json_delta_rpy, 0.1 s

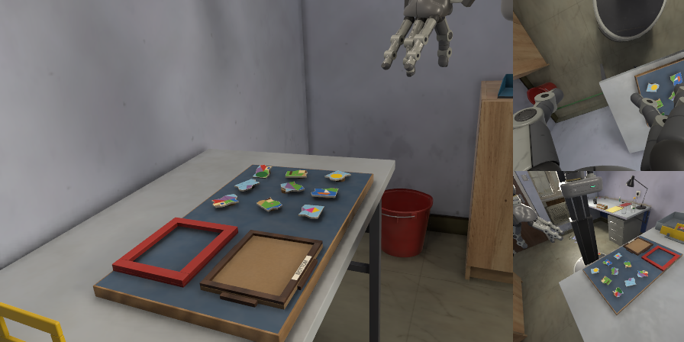R 404 -319 1029, 0 0 -100, 20 98 0, 122, tips 0 -76 176, 30 124 157, 0 70 178, -30 124 157. Base. Camera 37 768 1182, 62 -70 -35, -77 -63 -9

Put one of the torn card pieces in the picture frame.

{"arm": {"position": {"x": 16.2, "y": 19.4, "z": -1.7}, "rotation": {"roll": 0.0, "pitch": 0.0, "yaw": -4.6}, "grip": 0.69, "thumb": {"thumb_x": 0.0, "thumb_y": 2.0, "thumb_z": 0.0}, "middle": {"middle_x": 0.0, "middle_y": -3.4, "middle_z": -0.1}}}
